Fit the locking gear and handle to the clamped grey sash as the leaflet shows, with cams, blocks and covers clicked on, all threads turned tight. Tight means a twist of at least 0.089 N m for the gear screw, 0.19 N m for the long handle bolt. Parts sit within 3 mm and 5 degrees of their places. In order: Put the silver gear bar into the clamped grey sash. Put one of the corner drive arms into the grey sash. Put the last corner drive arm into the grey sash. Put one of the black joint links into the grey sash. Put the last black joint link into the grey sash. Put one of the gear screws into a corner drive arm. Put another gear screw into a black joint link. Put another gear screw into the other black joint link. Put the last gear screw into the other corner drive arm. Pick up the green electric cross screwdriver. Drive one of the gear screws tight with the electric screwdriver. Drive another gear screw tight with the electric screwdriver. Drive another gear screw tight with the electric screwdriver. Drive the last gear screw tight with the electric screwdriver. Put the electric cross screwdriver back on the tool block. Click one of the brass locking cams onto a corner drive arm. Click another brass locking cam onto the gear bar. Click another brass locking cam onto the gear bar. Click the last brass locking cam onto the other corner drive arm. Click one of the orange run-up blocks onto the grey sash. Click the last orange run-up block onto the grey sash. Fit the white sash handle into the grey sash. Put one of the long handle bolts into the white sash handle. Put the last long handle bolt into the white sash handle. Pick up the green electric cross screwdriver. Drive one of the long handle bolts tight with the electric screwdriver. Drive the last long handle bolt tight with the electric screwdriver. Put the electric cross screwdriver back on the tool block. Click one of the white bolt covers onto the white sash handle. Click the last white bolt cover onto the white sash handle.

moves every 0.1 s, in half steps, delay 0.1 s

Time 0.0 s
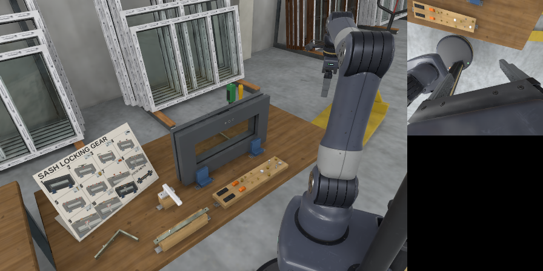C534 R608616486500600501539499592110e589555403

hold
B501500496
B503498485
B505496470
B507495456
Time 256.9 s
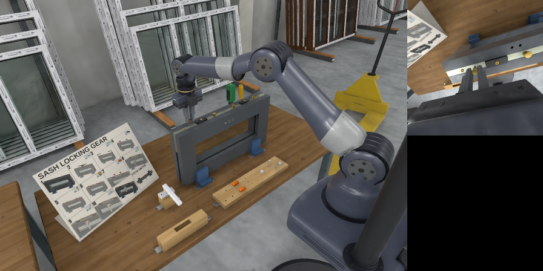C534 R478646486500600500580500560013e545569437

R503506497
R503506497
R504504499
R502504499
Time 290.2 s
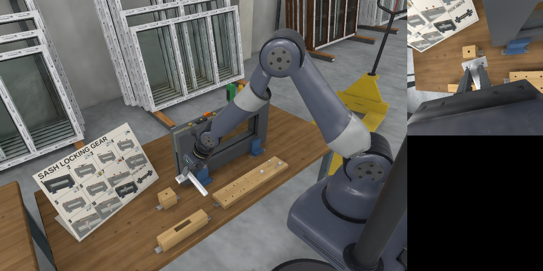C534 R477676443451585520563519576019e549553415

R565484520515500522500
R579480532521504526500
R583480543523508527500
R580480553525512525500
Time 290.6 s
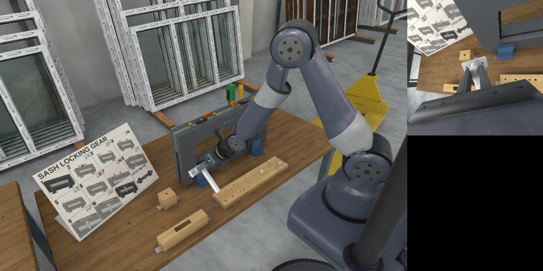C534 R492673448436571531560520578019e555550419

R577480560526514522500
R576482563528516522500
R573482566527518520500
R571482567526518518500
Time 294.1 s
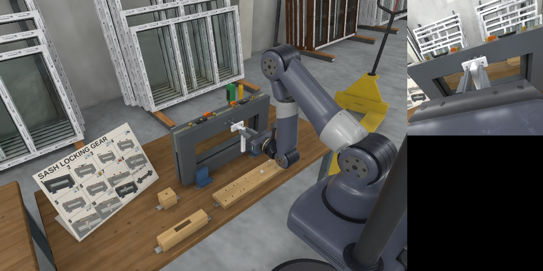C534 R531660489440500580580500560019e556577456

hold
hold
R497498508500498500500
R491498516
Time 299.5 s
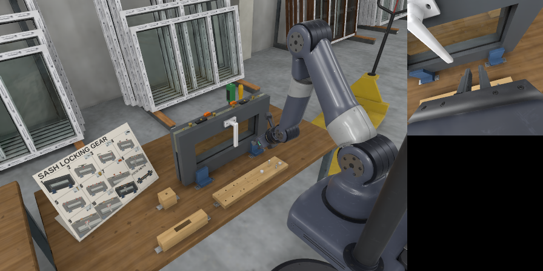C534 R549684496467572561581489557018e575558450

R529534504468502478500
R529534504469500480500
R530536506469500480500
R533540507467502481500
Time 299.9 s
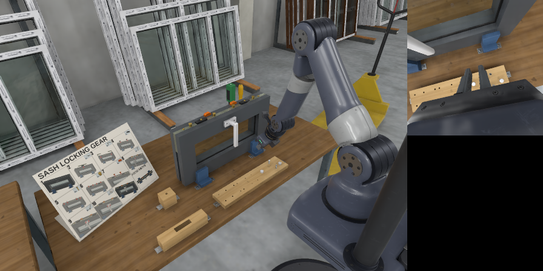C534 R555692498480588542580490559018e577559453

R534546506466502483500
R536548505466502485500
R536548505466502485500
R532544505468502484500
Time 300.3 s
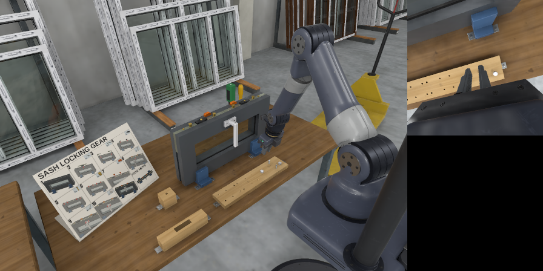C534 R562703499492598518580495560018e579567461

R522534502474502489500
R512520498480500493500
R507508497
hold
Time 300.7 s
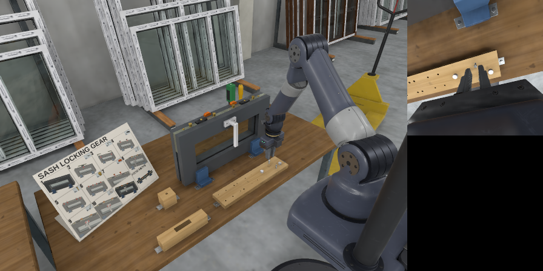C534 R567709500500600500580500560018e579573466

R501498497500500500500
hold
hold
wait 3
R502508499
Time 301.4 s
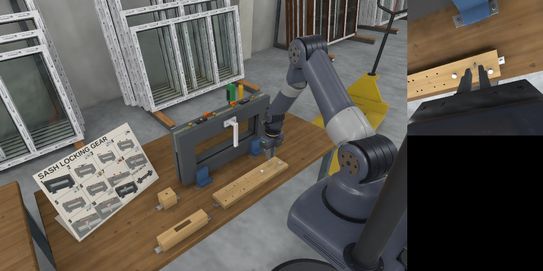C534 R567709500500600500580500560018e579573466

R502520499
R500522500
R500520500
R500516500
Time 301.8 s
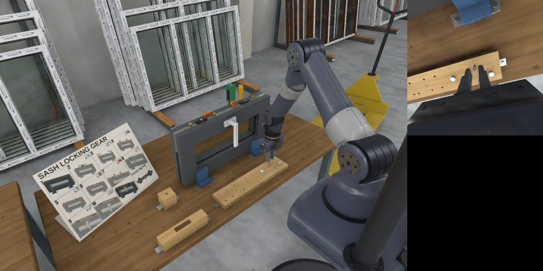C534 R567714500500600500580500560018e579577468

R502510499
R501506497
R501504497
hold
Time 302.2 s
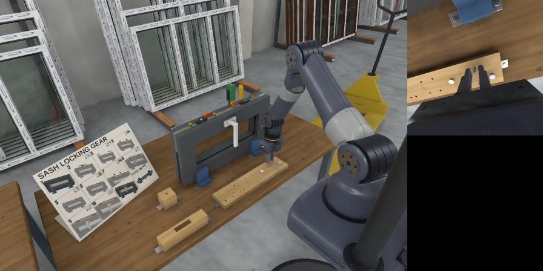C534 R567716500500600500580500560018e578578469

hold
R502498499500500500482
hold
hold
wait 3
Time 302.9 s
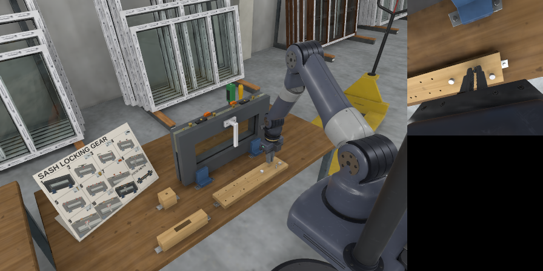C534 R567716500500600500580500560008e578578469

hold
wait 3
R499472498
R499448498
R499448496505506502500
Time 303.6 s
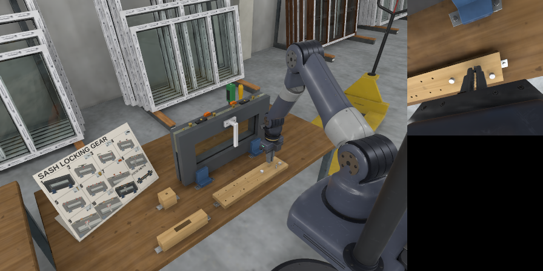C534 R567712500500600500580500560008e579574466

R493460492512512504500
R480462482518518508500
R470456471522522513500
R463450461524522517500
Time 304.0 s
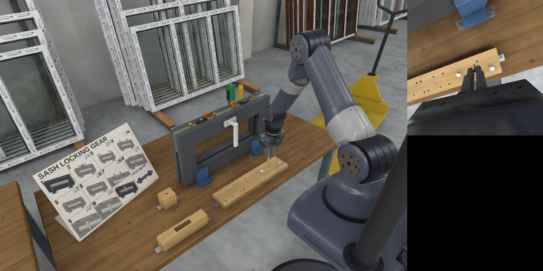C534 R563702497496599511586498551008e578564458

R460448458524520519500
R462452457523520521500
R465456460519520523500
R469458465518520523500
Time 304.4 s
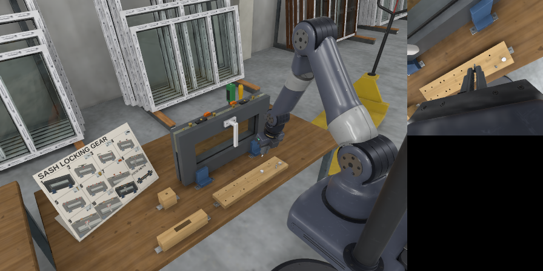C534 R555692488484594530593504537008e576554447

R471462468516520526500
R472466472515520528500
R474470476515520528500
R476472481513520527500
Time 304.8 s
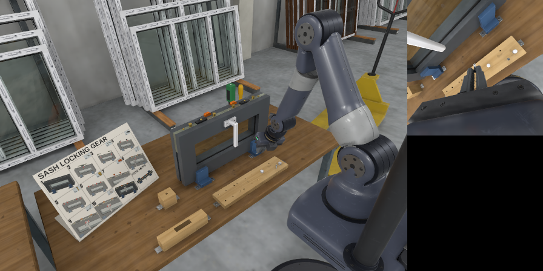C534 R548683482472585544595519523008e574550440

R480472486511518528500
R479474491510518531500
R480474493510518531500
R481476495508518531500
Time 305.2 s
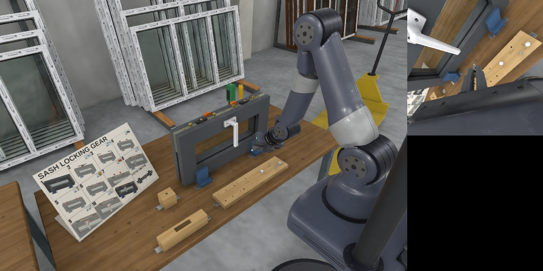C534 R543677479462574556591539512008e572550438

R482478498508516531500
R481478501508516531500
R482478503506514532500
R482476505507514534500
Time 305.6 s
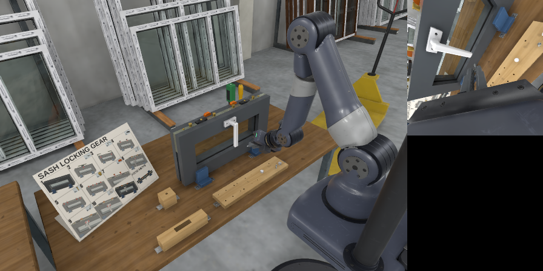C534 R539672479453560565581559503008e568552439

R483478506507514534500
R481478507505512535500
R483478506505510535500
R484480508505510535500
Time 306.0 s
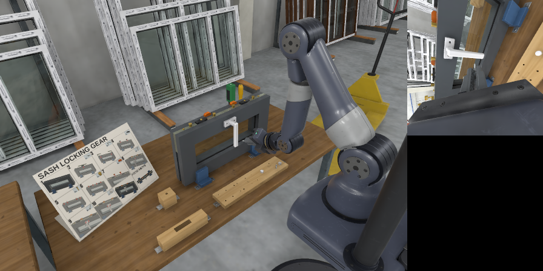C534 R535667480446544572562578499008e563557442

R486482508503510535500
R486482508503508535500
R486482508505506535500
R488482509505506536500
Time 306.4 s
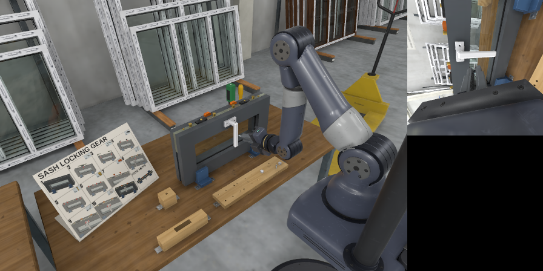C534 R531663482441527576539592497008e558564446

R490484508504506537500
R491486505504504537500
R491488505503502535500
R488492513502502527500
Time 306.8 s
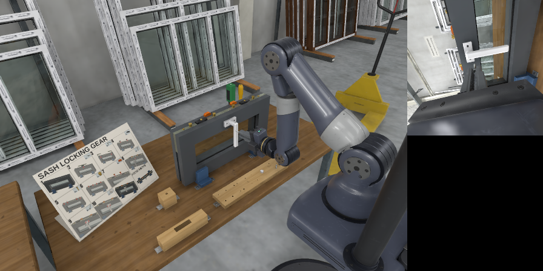C534 R529660483439508579512599499008e553573450

R483494524503500518500
R478496532502500510500
R477498535
R485498521
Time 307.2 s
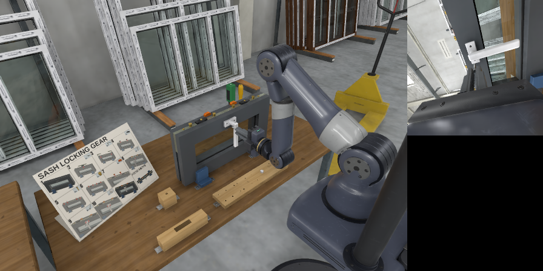C534 R524659489439500579500600500008e553575451

hold
hold
hold
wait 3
R495502510
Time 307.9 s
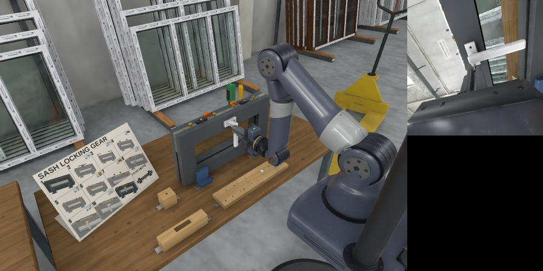C534 R523659491439500579500600500008e553575451

R488504520
R491502516
R497498508
R498498505
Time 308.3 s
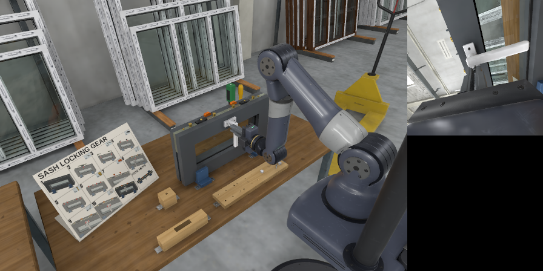C534 R521660494439500579500600500008e553575452

R498500505
R500500504
hold
R502498499
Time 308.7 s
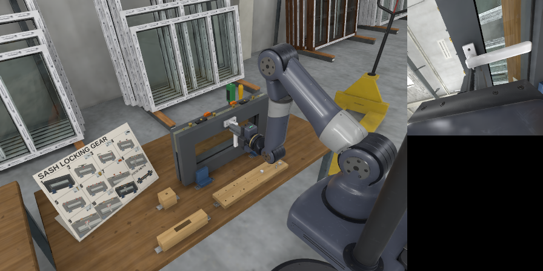C534 R520660495439500579500600500008e553575452

hold
hold
R498498505
R492496512
R489496515
